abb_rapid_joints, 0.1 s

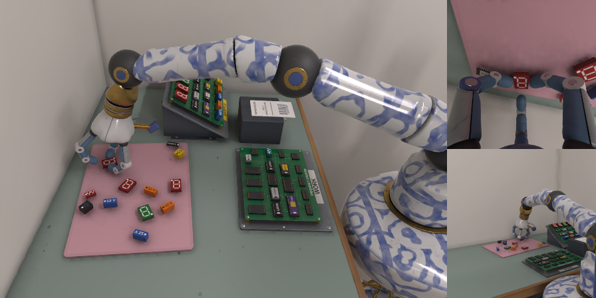R joints 14 67 12 36 -5 61 -92, 774 -99 16, 30 7 -95, 11 99 11, 31, tips 0 -23 134, 20 11 133, -21 12 133. Torso joints 483. Base. Camera 526 540 594, -3 -78 -63, -100 0 6
MoveAbsJ [13.9,67.4,12.0,35.7,-4.5,60.6,-91.9], vmax, fine, tool0;
g_MoveTo 31.0;
Set_thumb [0.0,-23.4,133.9];
Set_index [19.6,11.1,133.2];
Set_middle [-21.3,12.1,132.5];
Set_torso [483.3];
Set_base [0.0,0.0,0.0];

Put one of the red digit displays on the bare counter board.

g_MoveTo 26.4;
Set_thumb [0.0,-20.2,131.9];
Set_index [16.6,9.1,131.2];
Set_middle [-20.6,12.5,132.5];
Set_base [0.0,-0.1,0.0];
